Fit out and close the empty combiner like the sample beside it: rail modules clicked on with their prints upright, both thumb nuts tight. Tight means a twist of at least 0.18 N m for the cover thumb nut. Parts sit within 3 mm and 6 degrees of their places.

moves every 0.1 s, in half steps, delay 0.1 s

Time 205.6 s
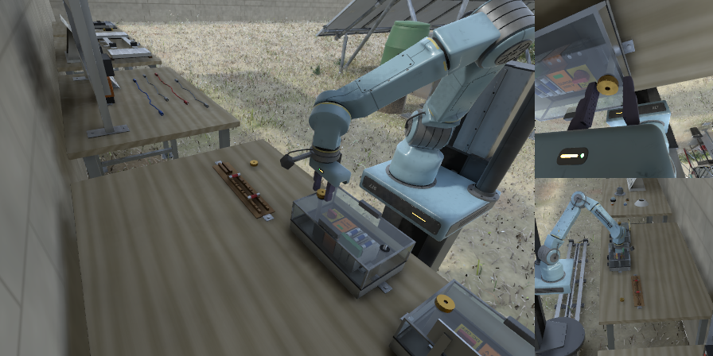C534 R534606395500600500434500575036e603512399

R490498486498388500500
R492498485498386498500
R497500481500388498500
R501500480500386500500
R504500484498390500500
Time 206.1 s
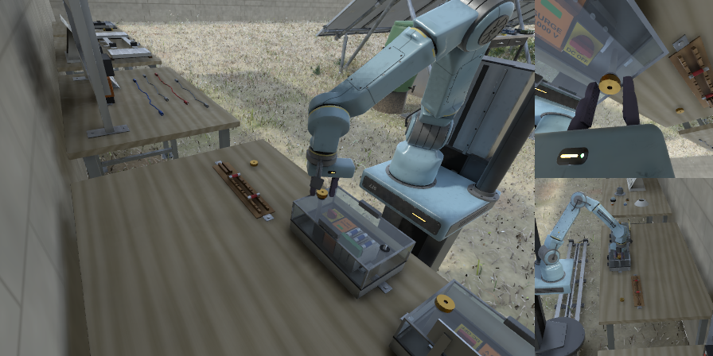C534 R533606390499600500405499470036e596507410

R506500485498390498500
R510500485500390498500
R514500488500386500500
R515498492500386500500
R515500496500386500500
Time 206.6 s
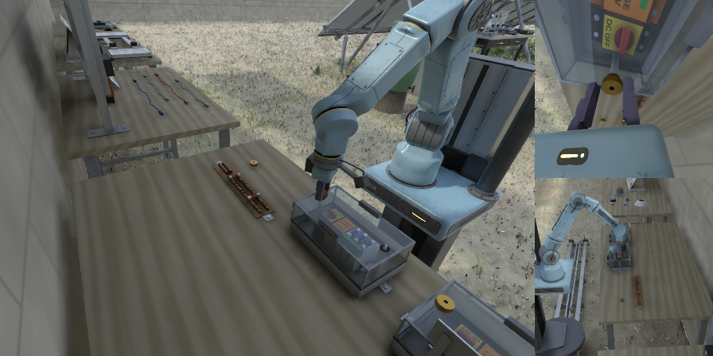C534 R536606387500600500478500402036e592505418

R516500498500390500500
R516498500500388500500
R516500504500388498500
R515500508500388498500
R510500512500388500500
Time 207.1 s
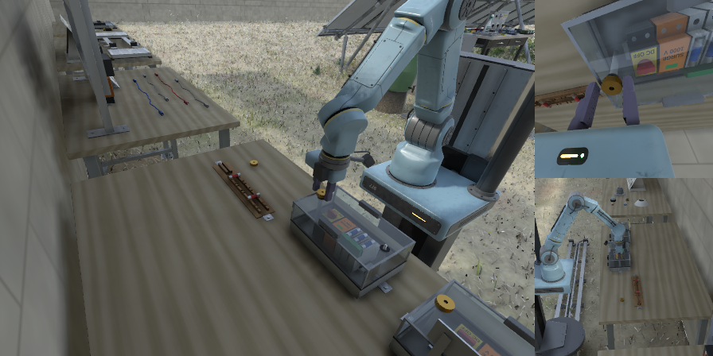C534 R540606388501600500567500426036e589502426

R506498513500392500500
R502500514500404500500
R498500512500422500482
R497500506500454500500
hold
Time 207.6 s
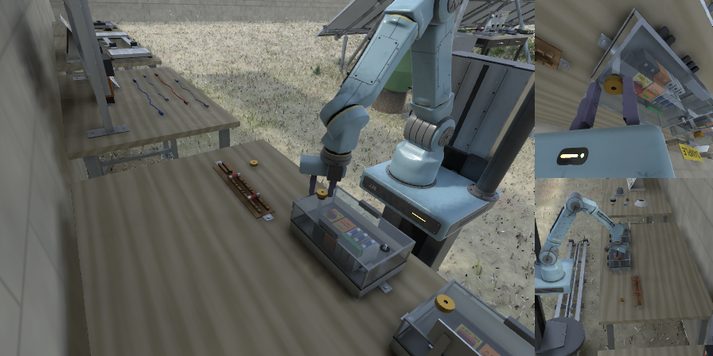C534 R540606391500600501600500494026e586502433

hold
R500500500500500500500
hold
R502500500500500500490
hold
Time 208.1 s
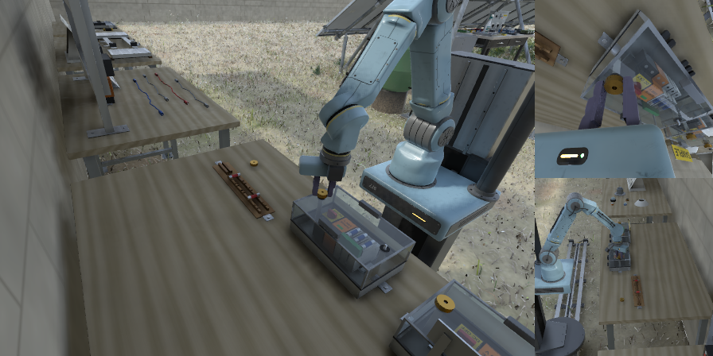C534 R540606391500600501600500495025e586502433

hold
hold
hold
R501500496498532500500
R499500494498566500500
R495500491500588500500
